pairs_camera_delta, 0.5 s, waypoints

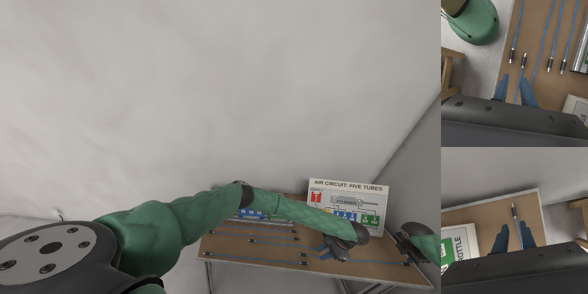R 891 524 703, 38 80 46, -9 53 -84, 24. L 487 519 714, -33 79 51, 9 -51 85, 25. Base. Camera 907, -1 -85 -53

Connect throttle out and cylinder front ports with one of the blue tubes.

R: position x=+0 y=+0 z=+0 | L: position x=-6 y=-11 z=+19 rotation rx=+1.2 ry=-1.8 rz=+1.2 | base forward=+0 left=+0 turn_left=+0.0
